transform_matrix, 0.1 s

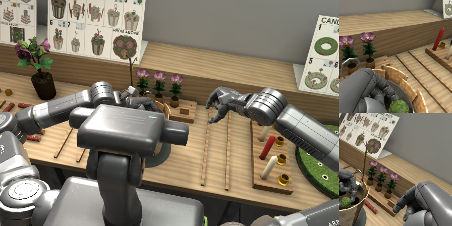R 417 -144 1176, 4 40 -92, 95 28 17, 22, tips 15 21 125, 15 73 126, 7 43 74, -10 40 66, -22 39 60. L 456 33 1041, -21 -61 -76, -97 25 7, 17, tips 16 -24 124, 15 -67 125, 6 -45 63, -10 -43 56, -22 -41 51. Base. Camera -194 -88 1796, 68 8 -73, 17 -98 6
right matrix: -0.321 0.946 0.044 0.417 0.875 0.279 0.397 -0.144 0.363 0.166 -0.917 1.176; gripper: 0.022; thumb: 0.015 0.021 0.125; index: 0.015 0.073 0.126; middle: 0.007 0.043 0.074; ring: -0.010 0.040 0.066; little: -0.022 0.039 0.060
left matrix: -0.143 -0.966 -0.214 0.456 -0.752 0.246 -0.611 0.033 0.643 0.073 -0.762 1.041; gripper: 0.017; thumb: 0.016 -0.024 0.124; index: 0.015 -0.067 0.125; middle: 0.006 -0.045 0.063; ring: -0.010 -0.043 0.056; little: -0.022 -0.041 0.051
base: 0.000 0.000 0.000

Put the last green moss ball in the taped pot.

right little: -0.021 0.039 0.060
left matrix: -0.139 -0.966 -0.218 0.456 -0.757 0.245 -0.605 0.032 0.638 0.080 -0.766 1.031; gripper: 0.002; thumb: 0.017 -0.033 0.122; index: 0.017 -0.058 0.123; ring: -0.010 -0.043 0.055; little: -0.021 -0.041 0.051
